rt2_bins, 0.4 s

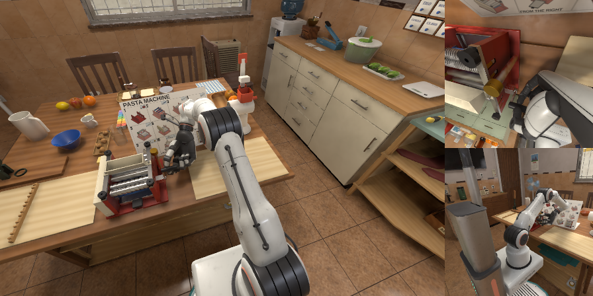R 522 208 119, -86 51 4, -5 -1 -100, 2, tips 27 49 155, 27 81 156, 9 64 88, -15 61 79, -32 60 72. Base. Head -18 46. Camera 19 132 725, 66 -21 -72, -30 -95 0

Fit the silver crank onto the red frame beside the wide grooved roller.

0 128 128 128 128 128 128 248 125 110 136 126 145 138 128 128 128 128 128 128 128 128 128 128 128 128 128 128
